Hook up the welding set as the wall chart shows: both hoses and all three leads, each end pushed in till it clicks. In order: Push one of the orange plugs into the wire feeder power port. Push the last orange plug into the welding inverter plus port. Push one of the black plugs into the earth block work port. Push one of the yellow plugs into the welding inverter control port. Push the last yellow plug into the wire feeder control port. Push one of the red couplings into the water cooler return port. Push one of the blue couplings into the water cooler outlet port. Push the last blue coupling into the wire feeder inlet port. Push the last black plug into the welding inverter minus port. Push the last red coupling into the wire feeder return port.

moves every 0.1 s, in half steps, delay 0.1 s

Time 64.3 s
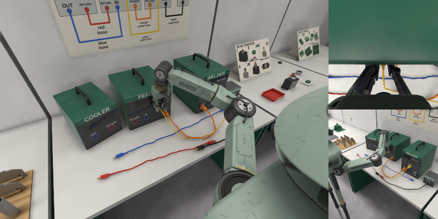C540 R489643423489597520587500550020e572608370

R502500499
hold
hold
hold
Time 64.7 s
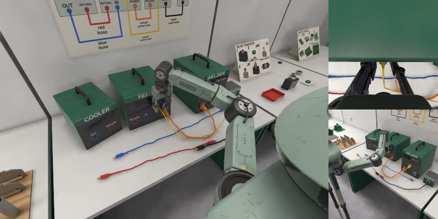C540 R489643423489597520587500550036e573608369

R499496498
R502482495
R503464492
R502446481500496500500
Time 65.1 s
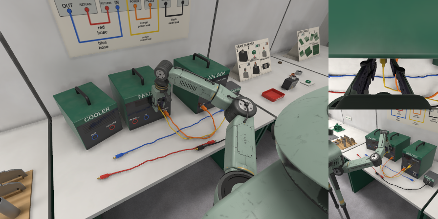C540 R489641423489597520587500550036e573607369

R493438468498490501500e497468490
R476454445500478500500
R458476427500468500500
R444500411500460500500
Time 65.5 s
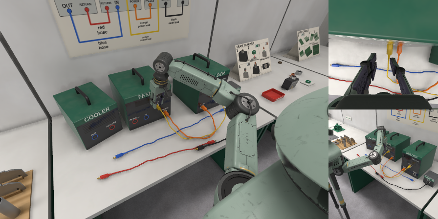C540 R486630414486597519581500559036e572602368

R436514404497454499500e482508509
R431522398498450501500e472508511
R431524402500452500500
R431528402500452500500
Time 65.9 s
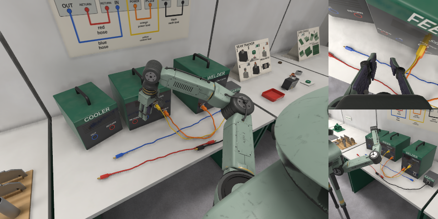C540 R471634391481597513553499585036e567605370

R431530402498452501500e452520516
R430530400498452501500e447516514
R430530400498452501500e440516513
R432532404498452501500e435520511
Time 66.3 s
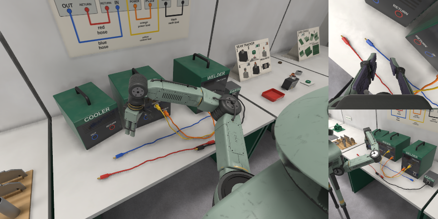C540 R456640370478597505521500598036e556608373

R431536402498450501500e429520510
R433536406500452500500e425520505
R434536405500454500500e421522502
R436542409498456501500e421522498
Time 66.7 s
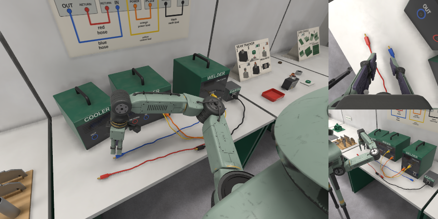C540 R444647353477597498490500599036e544611374

R442544417498460501500
R459544442498472501500
R479536470501484502500
R493530490501494502500
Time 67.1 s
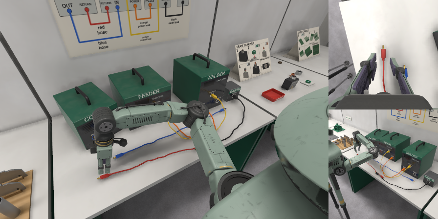C540 R433656338479597492466500594036e529616374

R498524496
R500514500
R501506502
hold
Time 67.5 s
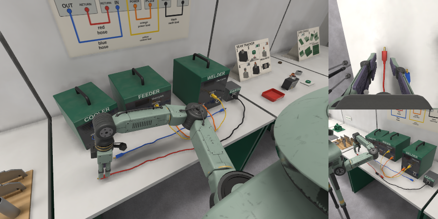C540 R433660337478597492464500593036e528619374

hold
R499514503
R499528503
R499538503499500498500e501514502
R499540503e501514502
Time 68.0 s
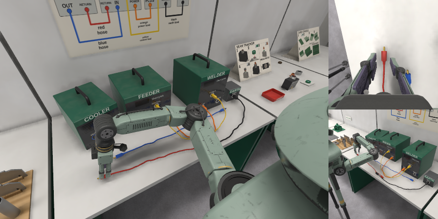C540 R432664338479597492464500593036e529621374

R500534500
R500528500
R500518500
R500510500
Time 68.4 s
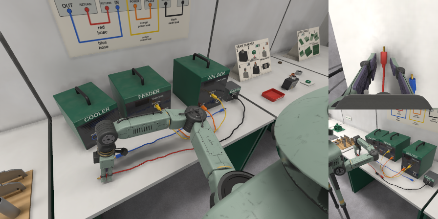C540 R432670338479597492464500593036e529624375

R500504500
hold
R500500500500500500464
hold
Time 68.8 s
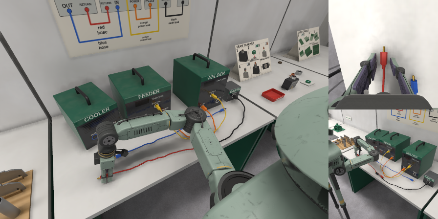C540 R432671338479597491464501593036e529625375

hold
hold
hold
hold
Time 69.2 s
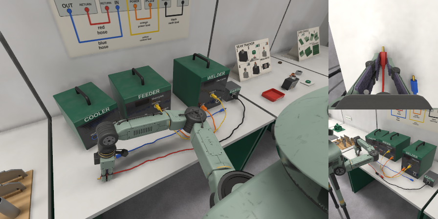C540 R432671338479597491464501593018e529625375

hold
hold
R498482501
R495462498
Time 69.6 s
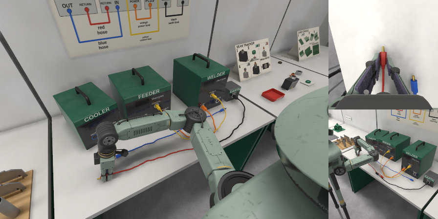C540 R432671338479597491464501593017e529624375

R480442490e476464492
R461434479500502500500
R431434467500506500500
R408442456500508500500e401458461
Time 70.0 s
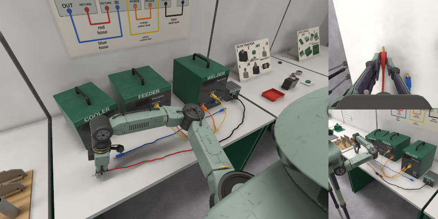C540 R428661336479597491465501594017e524619373

R393454449501510502500e393460449
R391468453504514503500e397470443
R391484462501518502500e402482438
R398496473501526502500e415488439
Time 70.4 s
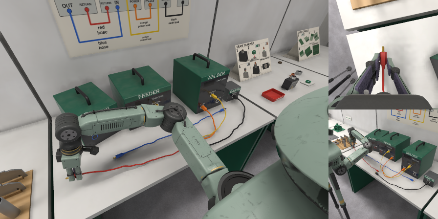C540 R407651326479598493472500596017e502611363

R433502503501534502500e453492463
R479502539502540504500
R527498574502544504500
R558496594501546502500e568488545
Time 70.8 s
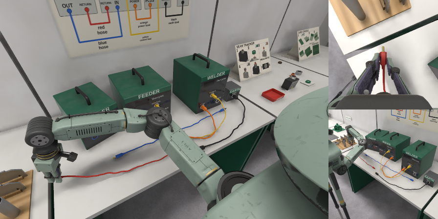C540 R393650326478597499494500600017e491609355

R574494600500544500500e582488550
R582494601499544498500e586490545
R584498597499540498500e583496540
R583504595499538498500e585496534
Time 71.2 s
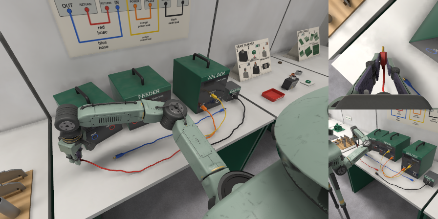C540 R407649346477597506527500596017e507607365

R586510596499538498500e585498530
R583516595499538498500e583502525
R581524594499538498500e579508522
R575532592499536498500e572512516
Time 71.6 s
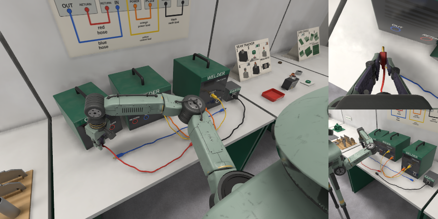C540 R425651366480597512552500585017e526607371

R557532581502528499500
R536528569502522499500
R512520552502514499500
R495510536500506500500
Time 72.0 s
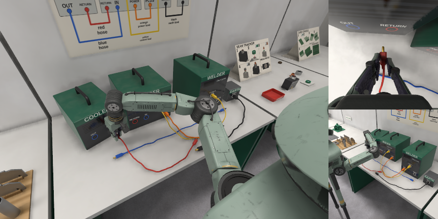C540 R438657384483597516570500572017e538610374

R485502525500502500500
R484500519
hold
hold
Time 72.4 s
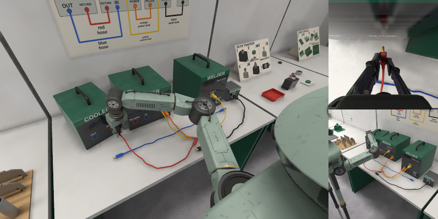C540 R436658390484597516572500569017e535611374

hold
R500500500
R498500501
R495500503
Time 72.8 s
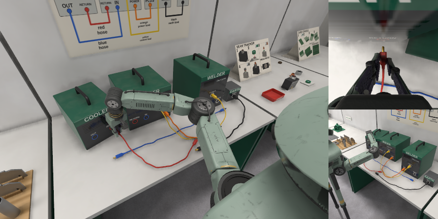C540 R436658390484597516572500569017e535612374

R492500506
R491500509
R491500509
R493500508502500499500
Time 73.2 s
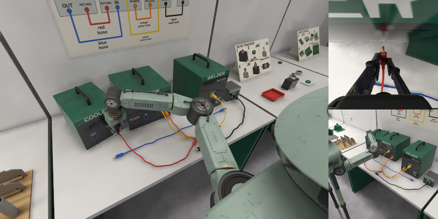C540 R434658392484597516572500570017e533612374

R493500508e490492498
R491500509
R491498509
R493498508
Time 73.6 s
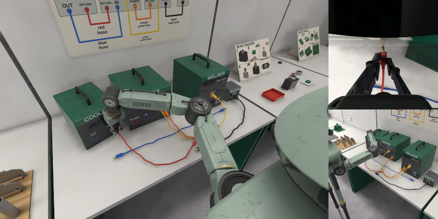C540 R433659393484597517572499570017e531611373

R491500509
R491500509
R489500510
R489500510
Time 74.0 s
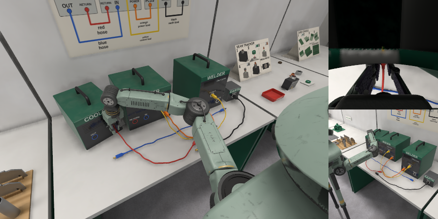C540 R431658395485597517572499569017e529611373

R489500510
R490500511
R491500509
R489500510
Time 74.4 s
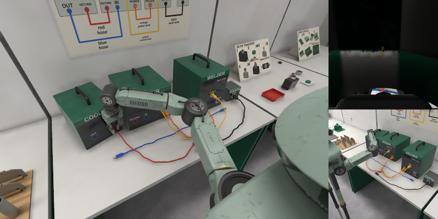C540 R430658396485598516572499570017e528612373

R488500512
R500502500501500502500
hold
hold
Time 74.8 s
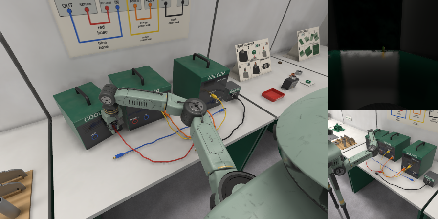C540 R430658396485598516572499569017e528612373

hold
hold
hold
R500500500501500502500
R502500499
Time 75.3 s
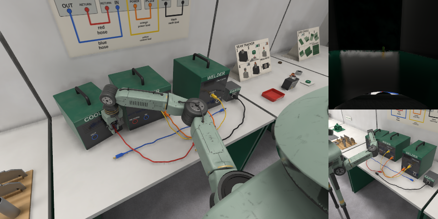C540 R430658396485598516572500570017e528612373

hold
hold
R502500499500500500519
hold
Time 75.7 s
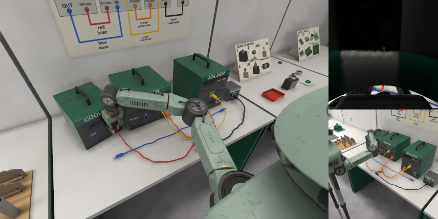C540 R430658396484597517572500570018e528612373

R502500499
hold
hold
hold
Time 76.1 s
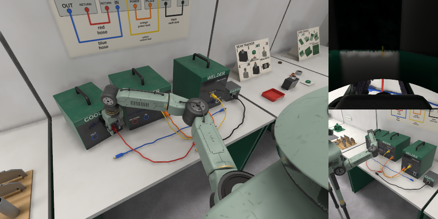C540 R430659396484597517572500570037e529612373

R501490497
R505470496
R509446487500496500500
R516428477500488500500e514462493
R518436469500474500500
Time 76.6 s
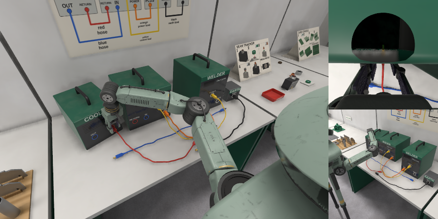C540 R431653394484597516571500570037e529610373

R519458462500458500500
R517488461499450498500
R515502462499448498500
R515508462500448500500e521516507
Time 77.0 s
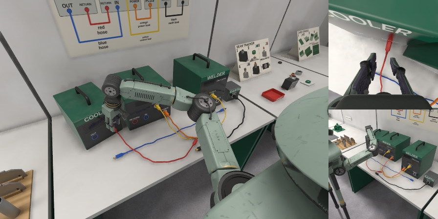C540 R435643387480597512550500587037e535607373

R514510460498448501500e521516507
R513514463497448499500e516518506
R513516463499448498500
R513518463500448500500
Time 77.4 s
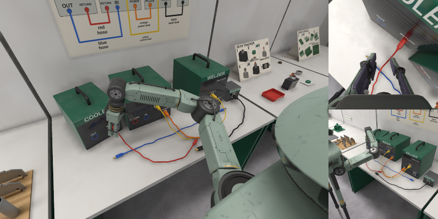C540 R438645379477597503514500599037e539610374

R513520463500448500500
R513524463500448500500
R513526463499448498500e504524505
R513530467499454498500e504524505
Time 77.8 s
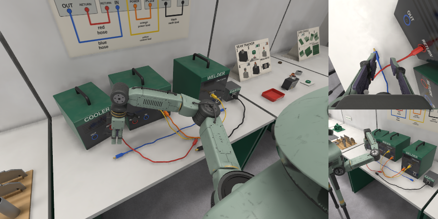C540 R441650370478597494471499596037e541618375

R510536475499464498500e504524503
R506542484498478501500
R502536495498490501500
R502524499
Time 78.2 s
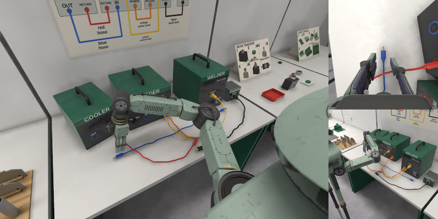C540 R443657365480597489451500587037e542622376

R500512500
hold
hold
hold
R500512500
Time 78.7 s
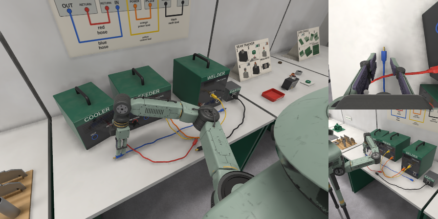C540 R443660365480597488450500586037e542624376

R500526500
R500538500
R500540500502500499500
R500536500e503510501
